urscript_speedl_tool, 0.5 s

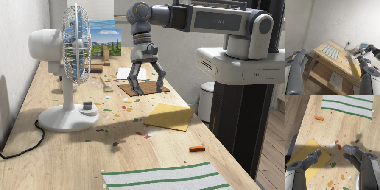R 34 329 910, 18 93 -33, -87 0 -49, 54, tips 0 -36 145, 12 35 146, -12 35 146. L 693 138 719, -90 17 -40, -44 -41 80, 126, tips 0 75 145, 12 -74 147, -12 -74 147. Camera 476, 1 36 93, 100 -4 0

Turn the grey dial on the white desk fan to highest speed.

speedl(in_tool([-0.145, 0.033, 0.017, -0.34, 0.31, 0.58]), a=5) # right
rq_move(145) # right
set_thumb([0.000, 0.000, 0.000]) # right
set_index([0.000, 0.000, 0.000]) # right
set_middle([0.000, 0.000, 0.000]) # right
speedl(in_tool([0.000, 0.000, 0.000, 0.00, 0.00, 0.00]), a=5) # left
rq_move(0) # left
set_thumb([0.000, 0.000, 0.000]) # left
set_index([0.000, 0.000, 0.000]) # left
set_middle([0.000, 0.000, 0.000]) # left
